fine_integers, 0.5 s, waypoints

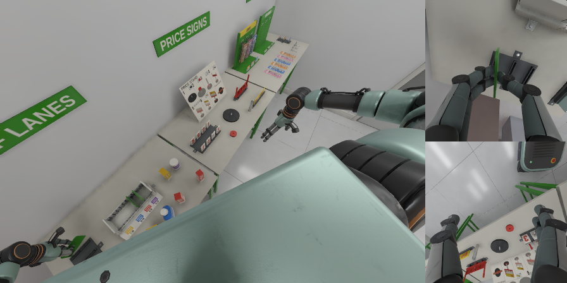R 357 -507 291, 0 0 -100, 0 100 0, 126, tips 0 -75 146, 12 74 147, -12 74 147. L 307 588 122, 6 5 -100, -71 -70 -8, 0, tips 0 8 145, 12 -7 146, -12 -7 146. Base. Camera 113 -28 911, 47 -21 -86, -42 -91 0
35667,-50710,29122,5,-31386,-21,12610,0,-7490,14558,1151,7364,14673,-1152,7365,14673,30658,58772,12164,-28344,11752,-498,0,0,754,14478,1151,-737,14608,-1151,-740,14584,0,0,0

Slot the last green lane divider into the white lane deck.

35738,-50722,29098,4,-31377,-40,12610,0,-7487,14560,1152,7360,14675,-1151,7360,14675,33196,50041,14988,-30577,2996,-298,31,0,-1699,12983,1152,1165,13622,-1152,1115,13621,21,-3,1
